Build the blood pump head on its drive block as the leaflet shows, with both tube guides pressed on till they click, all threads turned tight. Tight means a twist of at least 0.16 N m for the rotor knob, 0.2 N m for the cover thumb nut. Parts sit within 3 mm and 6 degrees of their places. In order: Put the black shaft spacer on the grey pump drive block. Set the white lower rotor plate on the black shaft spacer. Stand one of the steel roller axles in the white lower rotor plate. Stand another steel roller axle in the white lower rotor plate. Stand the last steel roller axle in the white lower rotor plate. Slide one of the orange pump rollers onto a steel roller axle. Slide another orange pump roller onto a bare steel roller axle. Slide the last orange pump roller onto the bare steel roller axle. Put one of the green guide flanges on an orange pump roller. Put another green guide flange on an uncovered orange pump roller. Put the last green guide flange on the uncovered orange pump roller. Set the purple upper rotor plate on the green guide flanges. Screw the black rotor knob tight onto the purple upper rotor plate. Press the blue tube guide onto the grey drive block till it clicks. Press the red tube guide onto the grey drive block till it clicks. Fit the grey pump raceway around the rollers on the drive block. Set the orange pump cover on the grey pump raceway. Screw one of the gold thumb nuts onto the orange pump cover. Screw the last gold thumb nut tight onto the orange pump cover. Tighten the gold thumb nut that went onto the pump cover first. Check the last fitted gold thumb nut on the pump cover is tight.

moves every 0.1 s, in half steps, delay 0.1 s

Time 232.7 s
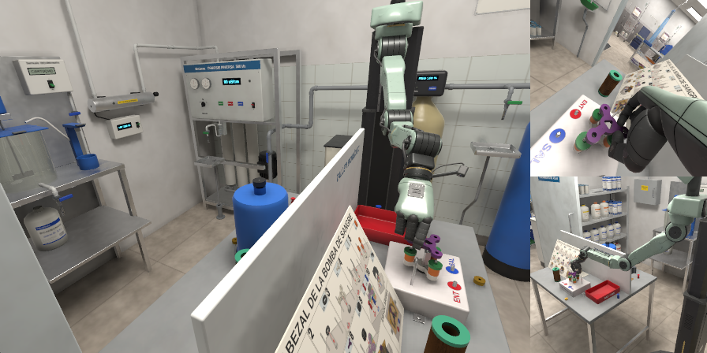C524 R590615387501600495447497415003t522540629i525570631m508554576r487552568e626562498

R507506495487506496500
R505508495492502497500
R504508498
R502510498
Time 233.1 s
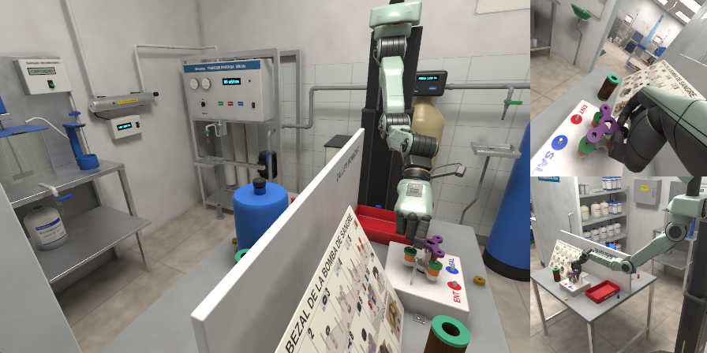C524 R592616387503599488445492417003t522540629i525570631m508554576r487552568e627567502

R501514496
R499518496
R499520496
R499518496
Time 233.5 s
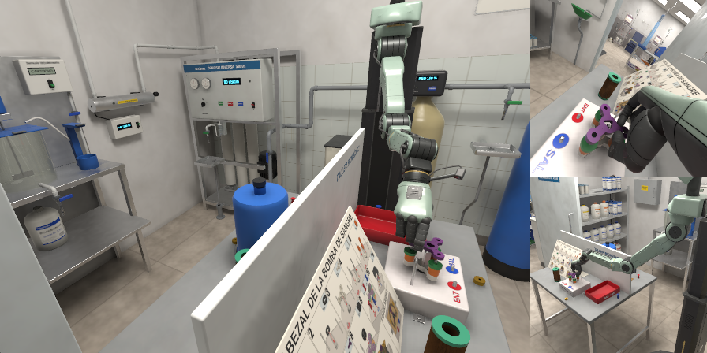C524 R592618387503599488445492417003t522540629i525570631m508554576r487552568e627567502

R498512496
R498512496
R498514496
R497516494
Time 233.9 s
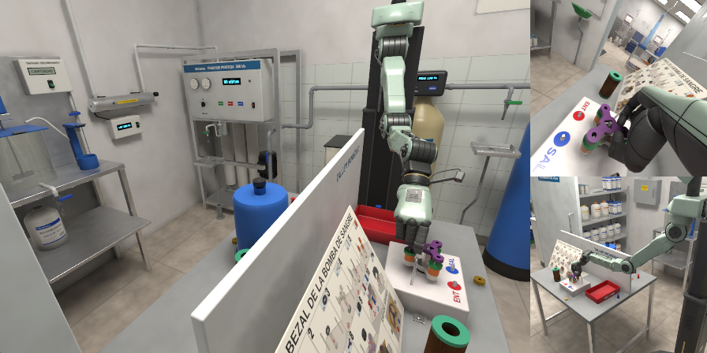C524 R592620387503599488445492417003t522540629i525570631m508554576r487552568e626567502

R497516494500502500500
R498518496
R498520496
hold
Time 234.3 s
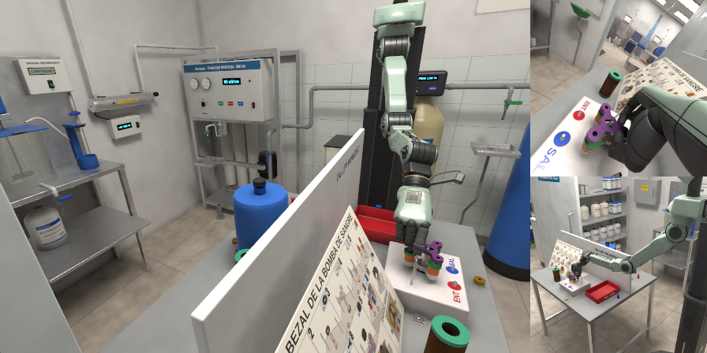C524 R592621387503599487444491418003t522540628i525570630m508554576r487552568e626566502

hold
R496508497
R496500497
R497492494
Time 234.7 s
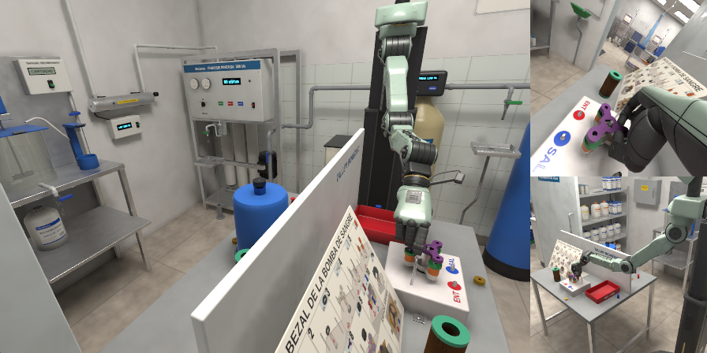C524 R592620387503599488444491417003t522540628i525570631m508554576r487552568e625566502

R499486494
R501482494
R503486496
R503492494
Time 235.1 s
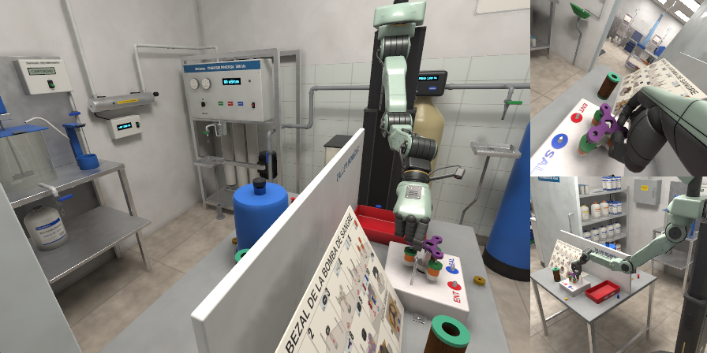C524 R591617387503599488444492417003t522540628i525569631m508554576r487552568e625566502

R503502496
hold
hold
hold
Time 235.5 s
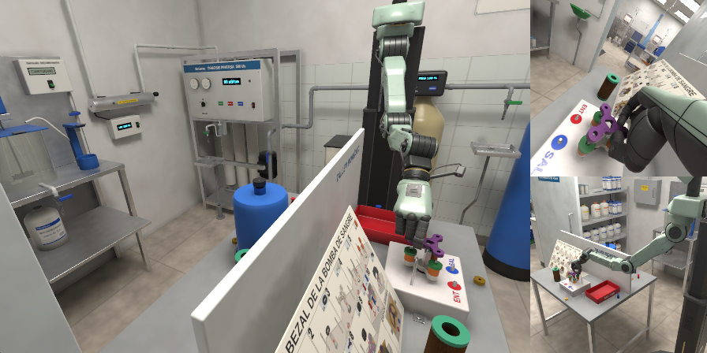C524 R591616387503599488444492417003t522540628i525569631m508554576r487552568e626566502

R503502496499500508500
R505502495500500516500
R505504495500500512500
R501506496
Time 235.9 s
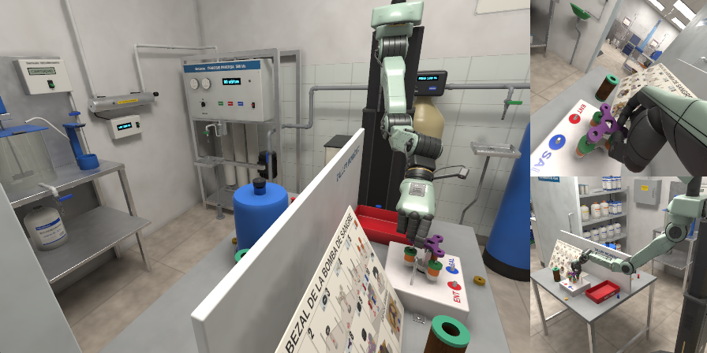C524 R592615387496599487445487417003t522540628i525569631m508554576r487552568e628567503

R501510496
R501514496
R499518496t502508498i501491495
R497520494
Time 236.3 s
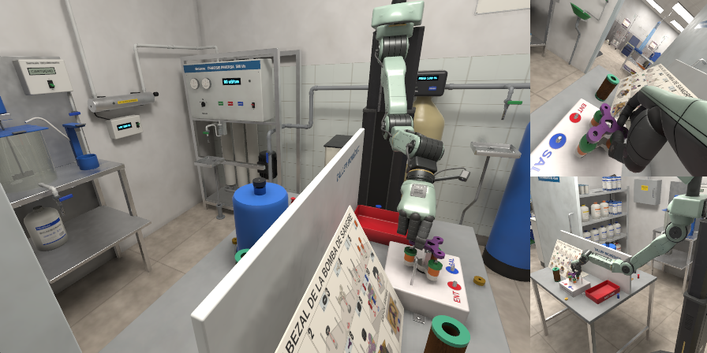C524 R592617387496599487445487417003t522540628i525569631m508554576r487552568e628568503

R497518494
R498514496
R498512496
R497514494
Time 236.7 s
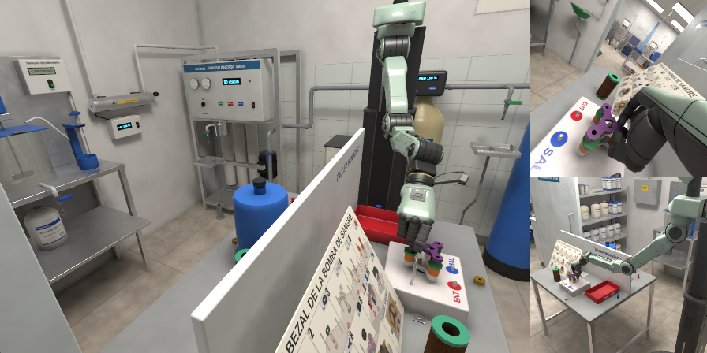C524 R592619387496599487445487417003t523540629i524569631m508554576r487552568e628568503

R495514495
R495514495
hold
hold
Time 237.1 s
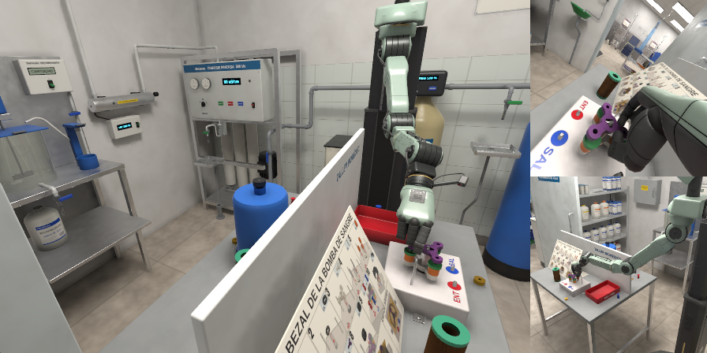C524 R592620387496599487445486418003t523540629i524569630m508554576r487552568e627567503

hold
R499500496
R501488496
R501480496
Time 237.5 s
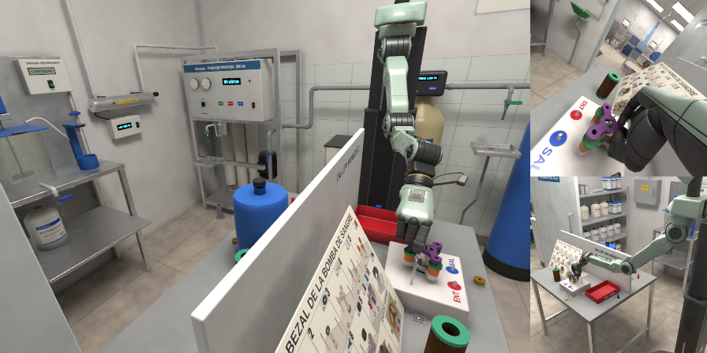C524 R591619387496599487445487418003t523540629i524569630m508554576r487552568e627567503

R501480496
R501490496
hold
hold
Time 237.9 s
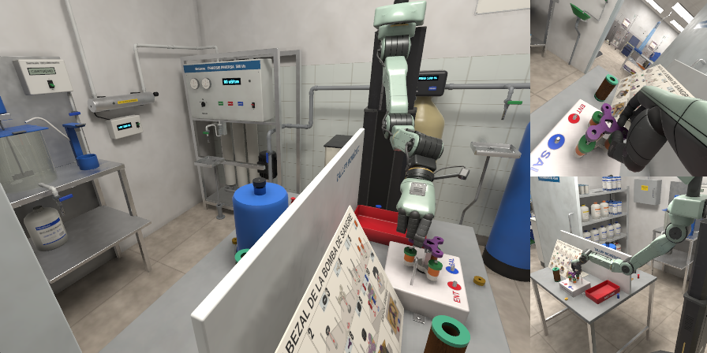C524 R591615387496599487445487418003t523540629i524569630m508554576r487552568e627567503

hold
R501504494
hold
R499504494502496498500
R497506494503488494500
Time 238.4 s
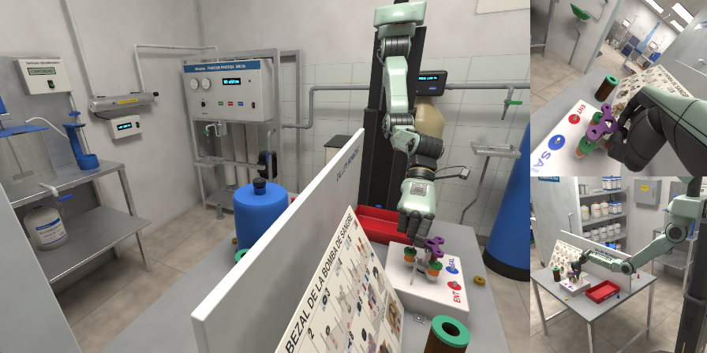C524 R592615387496599487445487418003t523540629i524569630m508554576r487552568e627567503

R497506494503486494500
R497506494
R497508494
R497514494500500498500
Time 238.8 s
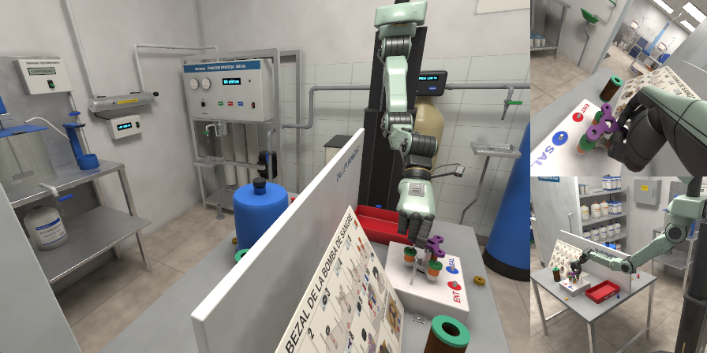C524 R592615387500599489451490413003t523540629i524569630m508554576r487552568e625566502

R499518494
R499518496
R499518496
R499514494
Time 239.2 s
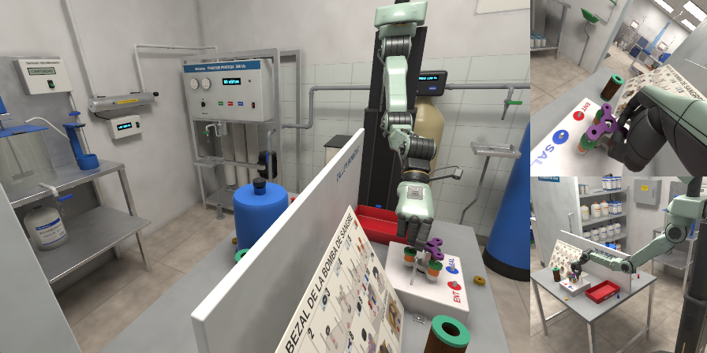C524 R592618387501599488451490413003t523540629i524569630m508554576r487552568e625566502

R499512494
R499512494
R501514496
R501512496
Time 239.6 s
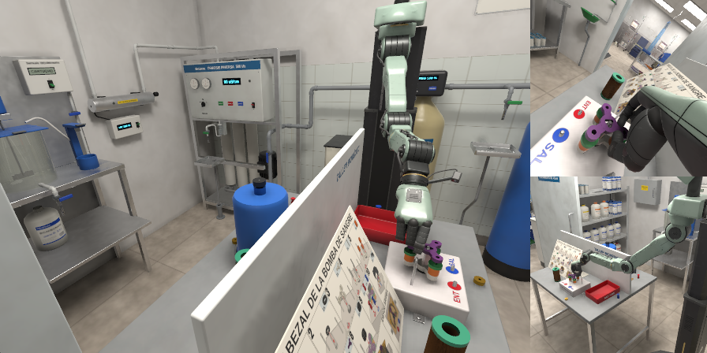C524 R591620387501599488451490413003t523540629i524569630m508554576r487552568e624566502

R501510496
hold
hold
hold
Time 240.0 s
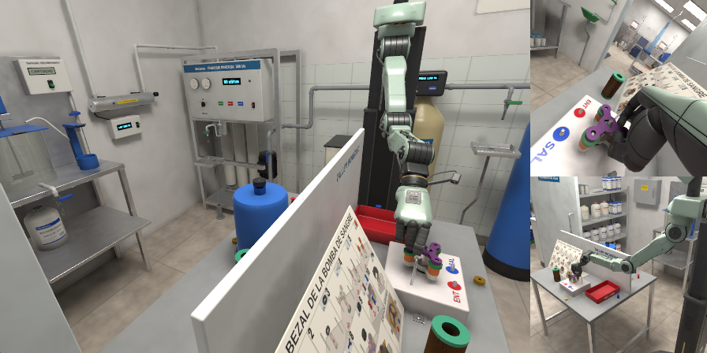C524 R591621387501599488451490413003t523540629i524569630m508554576r487552568e625566502

hold
R501508494
hold
R501508494t500508497
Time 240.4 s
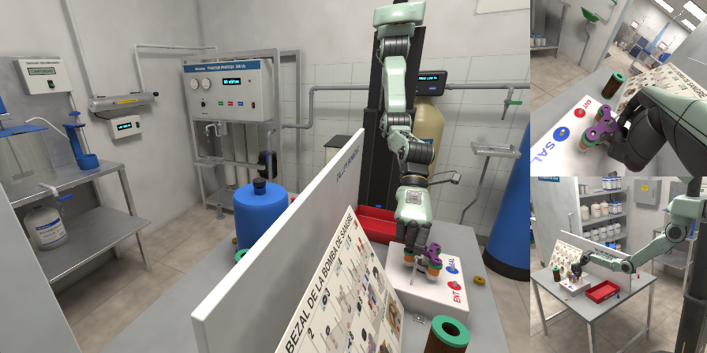C524 R591621387501599488451490413003t523540629i524569630m508554576r487552568e625566502

hold
hold
R499510494495500493500
R499514494492500485500
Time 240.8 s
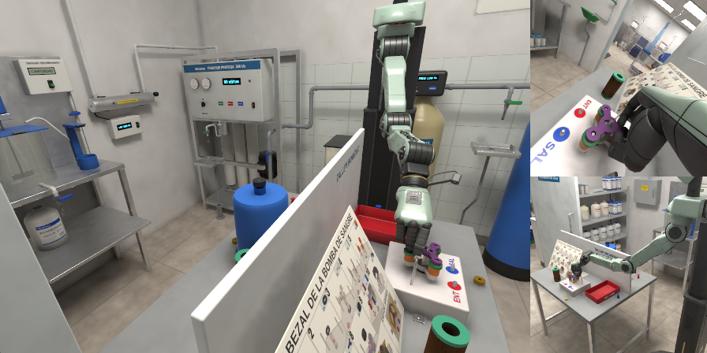C524 R591621387501599488451490413003t522540629i524569630m508554576r487552568e625566502

R499516496495500489500
R499518496
hold
hold
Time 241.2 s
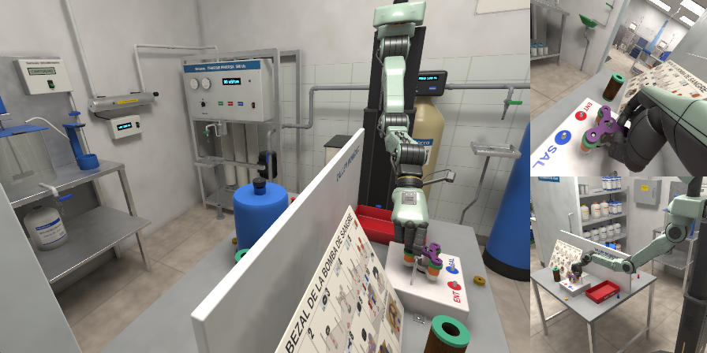C524 R592621386508598484450490414003t522540629i524569630m508554576r487552568e623567504

R501506496
R501496496
R499488494
R499482494
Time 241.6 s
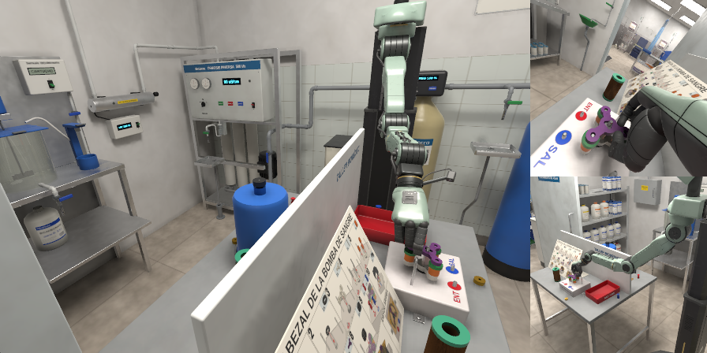C524 R592620387508598484450490414003t522540629i524569631m508554576r487552568e623567504

R499480496
R499484496
R499494494
R501502494
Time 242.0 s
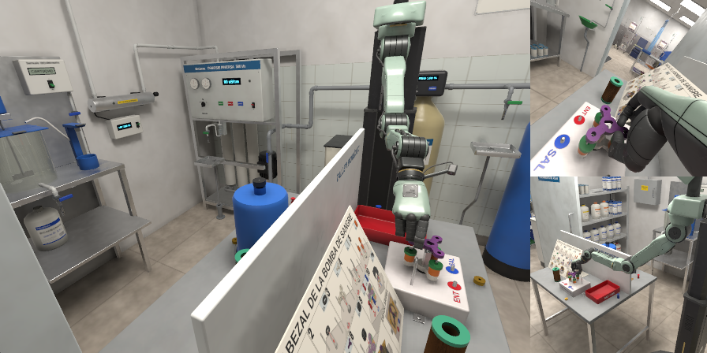C524 R592615387508598484450490414003t522540629i524569631m508554576r487552568e623567504

hold
hold
R501506496498502500500
R503510496498504498500
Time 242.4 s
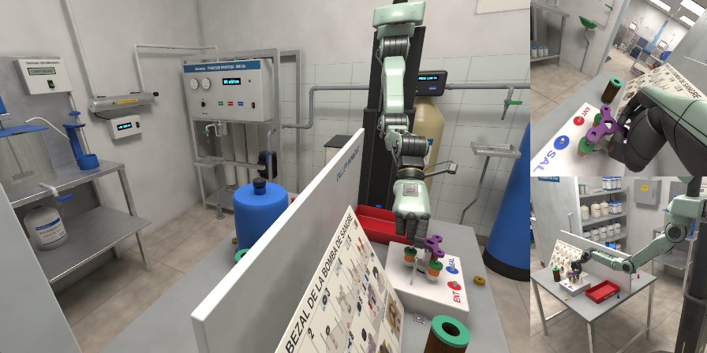C524 R591615386508598484450490414003t522540629i524569631m508554576r487552568e624567504

R504514498
R503514496
R503516496
R501518496
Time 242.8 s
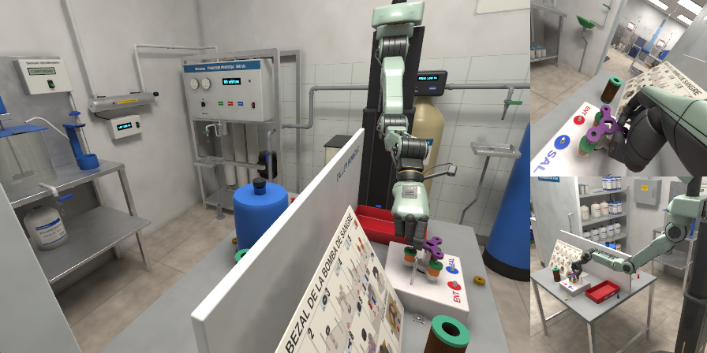C524 R592617387509598483449490415003t522540629i524569631m508554576r487552568e624568504

R501516496
R501512496
R501510496
R501512496
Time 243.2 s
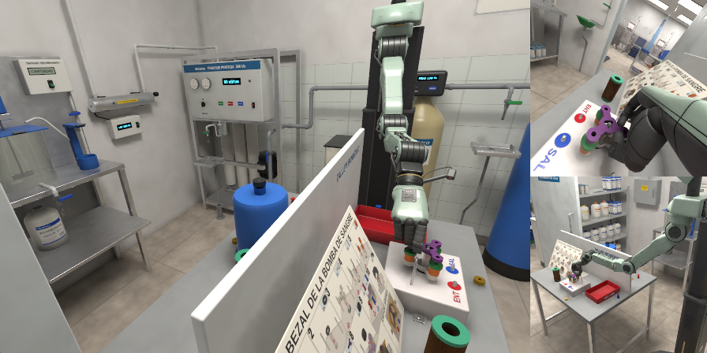C524 R592619387509598483449490415003t522540629i524569631m508554576r487552568e624568505

R501512496
R501512496
hold
R501508496500502500500
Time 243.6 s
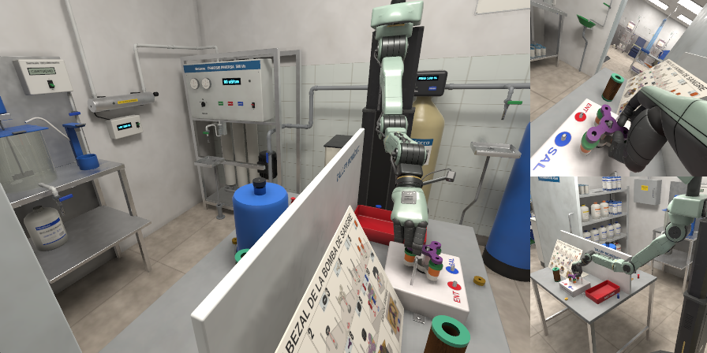C524 R592621387509598483449489415003t522540629i524569630m508554576r487552568e625568505

hold
hold
R503496496
R503484496
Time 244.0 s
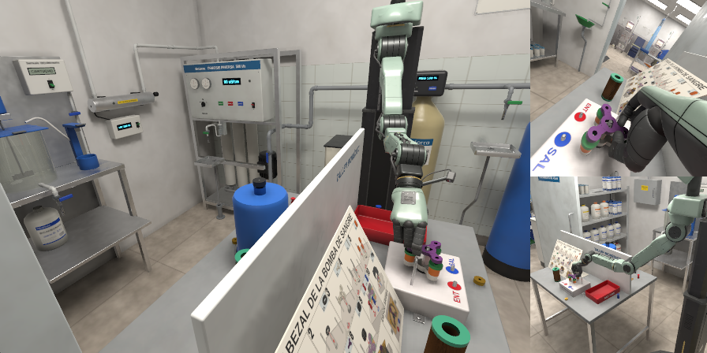C524 R592621387509598482448489415003t522540629i524569630m508554576r487552568e625568505

R501480496
R499482496
R499490496
hold
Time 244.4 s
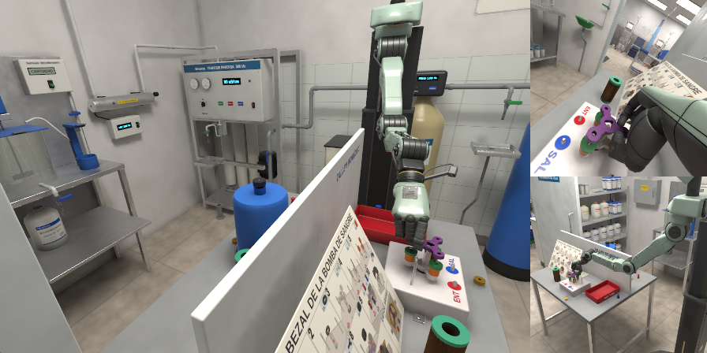C524 R592617387508598482448489415003t522540629i524569631m508554576r487552568e625569505

hold
hold
hold
hold
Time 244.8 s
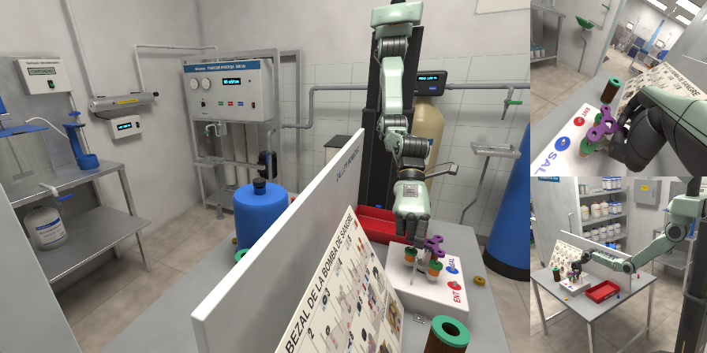C524 R592616386508598483448489415003t522540629i524569631m508554576r487552568e625568505

R498504496
hold
hold
hold
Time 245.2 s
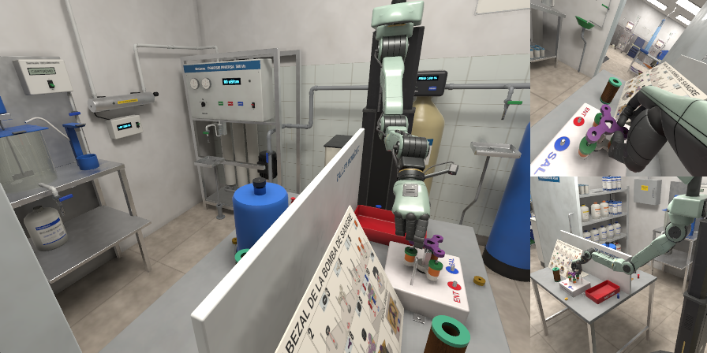C524 R592616387508598483448489415003t522540629i524569631m508554576r487552568e625568505

R498504496501500506500
R498504496503500510500
R499510494503500508500
R499514494
